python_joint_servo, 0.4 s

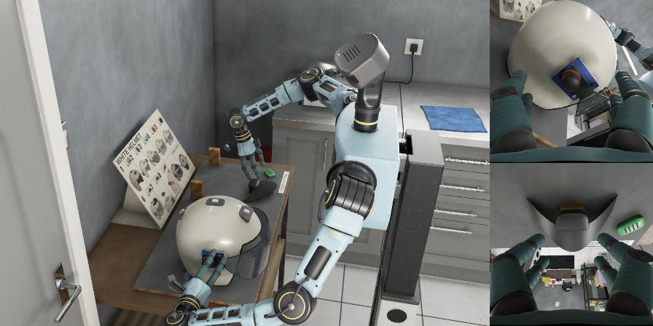R joints 91 61 -119 79 -78 81 -74, 419 -410 116, -34 1 -94, -2 -100 0, 68, tips 19 -42 131, 19 42 131, -19 42 131, -19 -41 131. L joints 17 30 -15 58 -57 95 -146, 448 185 140, -1 -100 0, -62 0 78, 112, tips 19 66 131, 19 -66 131, -19 -66 131, -19 66 131. Torso joints 827. Base. Camera 99 1280 1189, 18 -84 -52, -98 -21 1
right.servo_j([1.585, 1.061, -2.080, 1.384, -1.357, 1.416, -1.292])
right.gripper.move(0.068)
right.move_thumb(0.019, -0.042, 0.131)
right.move_index(0.019, 0.042, 0.131)
right.move_middle(-0.019, 0.042, 0.131)
right.move_ring(-0.019, -0.041, 0.131)
left.servo_j([0.298, 0.528, -0.260, 1.019, -0.997, 1.653, -2.551])
left.gripper.move(0.112)
left.move_thumb(0.019, 0.066, 0.131)
left.move_index(0.019, -0.066, 0.131)
left.move_middle(-0.019, -0.066, 0.131)
left.move_ring(-0.019, 0.066, 0.131)
torso.move(0.827)
base.move(0.000, 0.000, 0.000)

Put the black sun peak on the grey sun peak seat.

right.servo_j([1.569, 1.050, -2.082, 1.373, -1.362, 1.403, -1.311])
right.move_middle(-0.019, 0.041, 0.131)
right.move_ring(-0.019, -0.042, 0.131)
left.move_thumb(0.019, 0.065, 0.132)
